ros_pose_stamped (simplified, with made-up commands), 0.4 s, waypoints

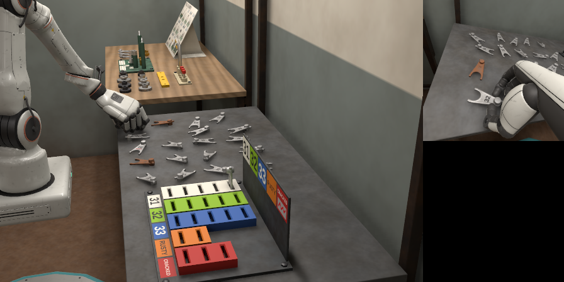R 410 346 -1, 17 30 -94, 86 -50 -1, 7, tips 25 44 154, 25 84 156, 9 62 94, -14 58 84, -30 58 76. Base. Camera 311 -1409 665, 20 90 -38, 97 -23 -2
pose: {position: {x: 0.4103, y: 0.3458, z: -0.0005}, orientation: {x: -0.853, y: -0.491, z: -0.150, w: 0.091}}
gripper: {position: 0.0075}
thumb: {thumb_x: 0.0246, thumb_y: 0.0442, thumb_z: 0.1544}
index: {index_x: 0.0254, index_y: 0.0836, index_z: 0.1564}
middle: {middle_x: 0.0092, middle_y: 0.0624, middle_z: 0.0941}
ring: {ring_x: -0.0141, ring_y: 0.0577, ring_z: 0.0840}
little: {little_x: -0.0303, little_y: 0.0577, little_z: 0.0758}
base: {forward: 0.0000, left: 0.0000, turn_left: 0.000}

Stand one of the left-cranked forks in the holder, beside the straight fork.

pose: {position: {x: 0.4284, y: 0.3099, z: 0.0282}, orientation: {x: -0.905, y: -0.359, z: -0.149, w: 0.175}}
gripper: {position: 0.0000}
thumb: {thumb_x: 0.0255, thumb_y: 0.0492, thumb_z: 0.1524}
index: {index_x: 0.0264, index_y: 0.0786, index_z: 0.1544}
middle: {middle_x: 0.0092, middle_y: 0.0634, middle_z: 0.0889}
ring: {ring_x: -0.0148, ring_y: 0.0601, ring_z: 0.0796}
little: {little_x: -0.0303, little_y: 0.0587, little_z: 0.0728}
